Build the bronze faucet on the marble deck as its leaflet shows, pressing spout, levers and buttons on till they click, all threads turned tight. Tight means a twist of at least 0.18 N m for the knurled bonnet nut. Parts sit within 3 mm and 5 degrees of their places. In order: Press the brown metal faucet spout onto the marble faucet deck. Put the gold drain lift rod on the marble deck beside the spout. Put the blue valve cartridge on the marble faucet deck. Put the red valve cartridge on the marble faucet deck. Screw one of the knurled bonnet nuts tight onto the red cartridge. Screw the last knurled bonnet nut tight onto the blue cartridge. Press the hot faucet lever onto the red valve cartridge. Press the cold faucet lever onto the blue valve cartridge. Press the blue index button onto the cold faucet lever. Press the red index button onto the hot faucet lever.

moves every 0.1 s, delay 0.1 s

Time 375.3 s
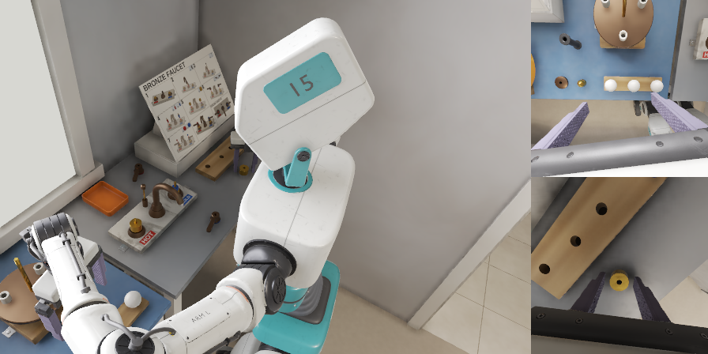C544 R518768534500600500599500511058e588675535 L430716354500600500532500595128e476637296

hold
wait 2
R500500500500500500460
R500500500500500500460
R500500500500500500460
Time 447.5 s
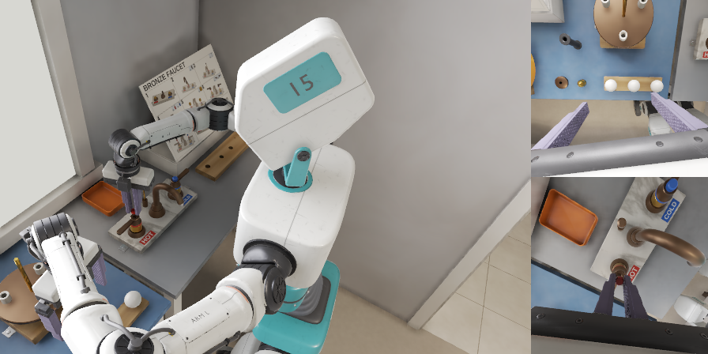C544 R434742446500600500599500486016e491678496 L430716354500600500532500595128e476637296

hold
hold
R499504500
R499508500
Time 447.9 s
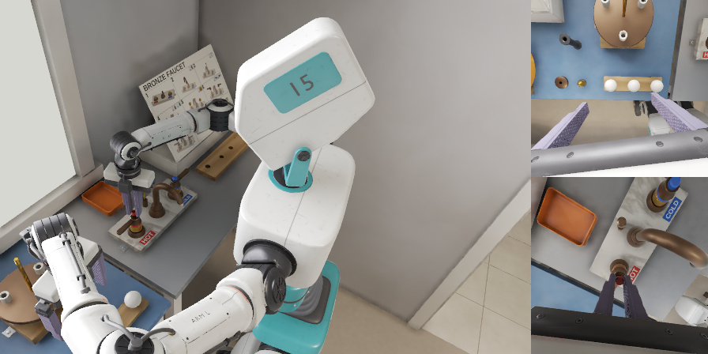C544 R434743447500600500599500486016e491678496 L430716354500600500532500595128e476637296

R500510500
R500510501
R500509500
R500509500
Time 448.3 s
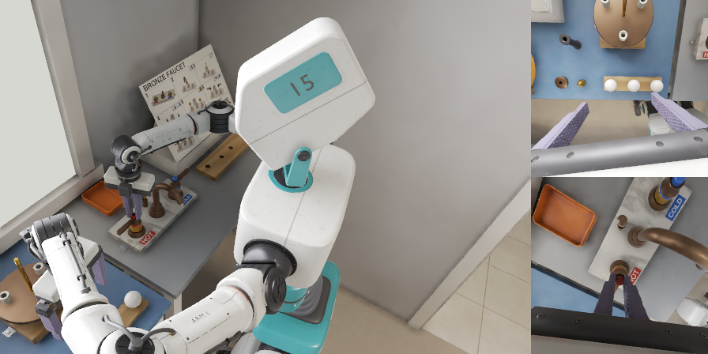C544 R434746447500600500599500486016e491679496 L430716354500600500532500595128e476637296

R500509500
hold
hold
R500506500
R499503500
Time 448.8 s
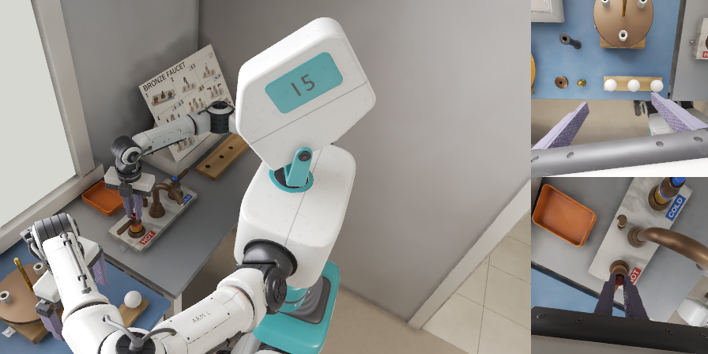C544 R434746447500600500599500486016e491680496 L430716354500600500532500595128e476637296

R499500500
R499498500
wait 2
R499497500500500500534
hold
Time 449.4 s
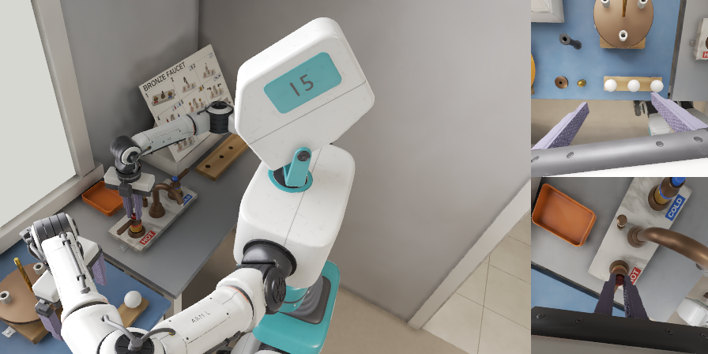C544 R434746447500600500599500486016e491679496 L430716354500600500532500595128e476637296

hold
hold
hold
hold
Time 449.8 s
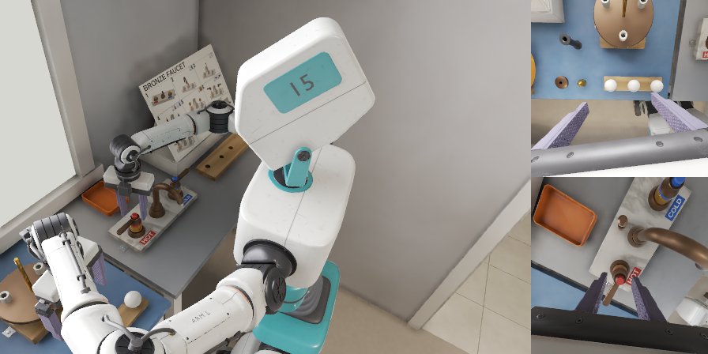C544 R434745447500600500599500486050e491679495 L430716354500600500532500595128e476637296

R501500500
R502495499
R503487497
R510477490
R518470482
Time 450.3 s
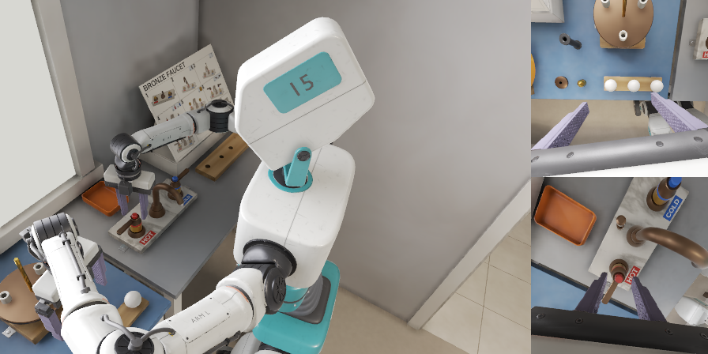C544 R435743446500600500599500486050e491678496 L430716354500600500532500595128e476637296

R526466475
R529464472
R529467472
R526473474
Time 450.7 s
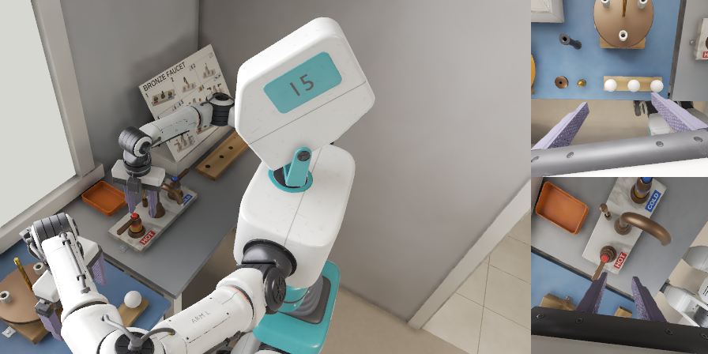C544 R445728436500600500599500486050e491671496 L430716354500600500532500595128e476637296

R519481481e498483494
R512488489e499482496
R506495495e501489500
hold
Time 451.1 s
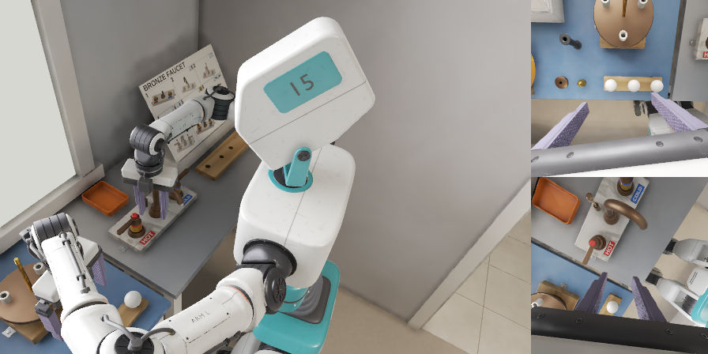C544 R454719428500600500599500486050e490664493 L430716354500600500532500595128e476637296

hold
R499499500500500500500
hold
hold
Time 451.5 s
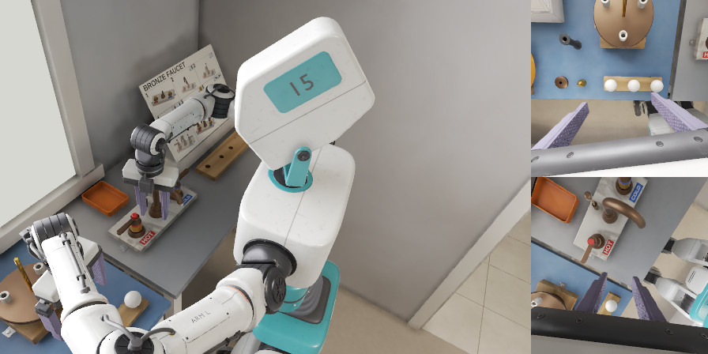C544 R454719428500600500599500486050e490663493 L430716354500600500532500595128e476637296

hold
hold
hold
hold
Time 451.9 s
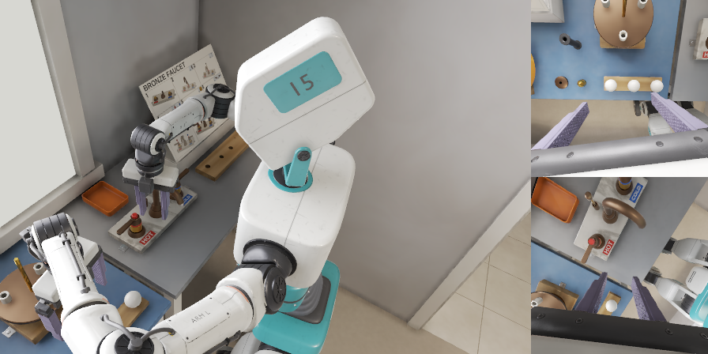C544 R454719428500600500599500486050e490663493 L430716354500600500532500595128e476637296

hold
hold
hold
hold
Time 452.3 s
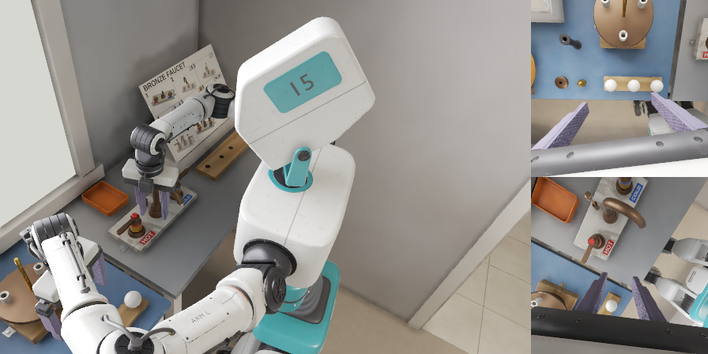C544 R454719428500600500599500486050e490663493 L430716354500600500532500595128e476637296

done
